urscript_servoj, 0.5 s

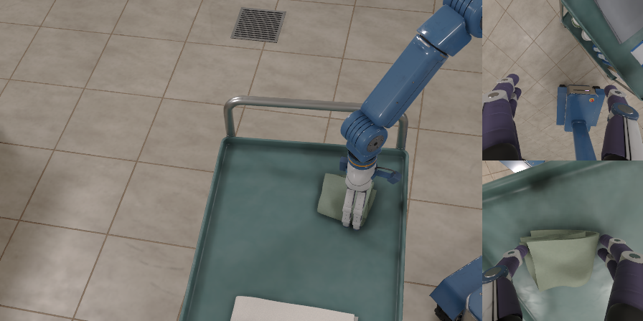R joints 136 5 89 -8 -48 -36, 581 -266 832, -3 -3 -100, 79 62 -4, 111, tips 0 -64 146, 12 64 147, -12 64 146. L joints 124 0 66 0 -57 90, 658 225 826, 0 0 -100, 0 -100 0, 126, tips 0 75 145, 12 -74 147, -12 -74 147. Torso joints 599. Camera 1274 558 2261, -29 -57 -77, -85 52 -7
servoj([2.3761, 0.0926, 1.5558, -0.1374, -0.8292, -0.6369]) # right
rq_move(31) # right
set_thumb([0.000, -0.064, 0.146]) # right
set_index([0.012, 0.064, 0.147]) # right
set_middle([-0.012, 0.064, 0.146]) # right
servoj([2.1643, 0.0001, 1.1552, 0.0001, -0.9935, 1.5707]) # left
rq_move(0) # left
set_thumb([0.000, 0.075, 0.145]) # left
set_index([0.012, -0.074, 0.147]) # left
set_middle([-0.012, -0.074, 0.147]) # left
set_torso([0.599])

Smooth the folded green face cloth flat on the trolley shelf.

servoj([2.3651, 0.0804, 1.5311, -0.1356, -0.8558, -0.6415]) # right
rq_move(79) # right
set_thumb([0.000, -0.051, 0.147]) # right
set_index([0.012, 0.054, 0.148]) # right
set_middle([-0.012, 0.052, 0.148]) # right
servoj([2.1636, 0.0002, 1.1540, 0.0001, -0.9941, 1.5706]) # left
